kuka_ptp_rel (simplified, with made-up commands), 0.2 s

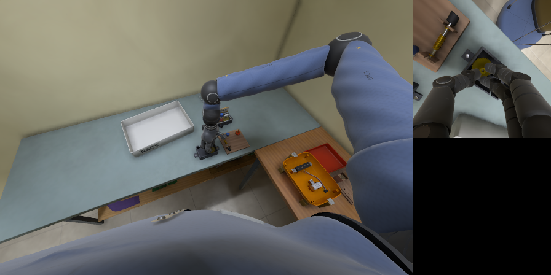R joints 86 21 -111 115 -70 -10 34, 556 3 860, -6 1 -100, -86 51 6, 1, tips 0 -14 176, 15 14 178, -15 6 176. Torso joints 807. Base. Head 3 57. Camera 128 -1 1609, 55 3 -84, 5 -100 0

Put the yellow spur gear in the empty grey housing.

PTP_REL {A1 0.11, A2 0.02, A3 0.09, A4 0.12, A5 -0.09, A6 0.11, A7 0.10}
GRIP(0.8)
SET_thumb({thumb_x 0.0, thumb_y -4.5, thumb_z 0.9})
SET_index({index_x 0.0, index_y 7.5, index_z 2.6})
SET_middle({middle_x 0.0, middle_y 1.2, middle_z 0.1})
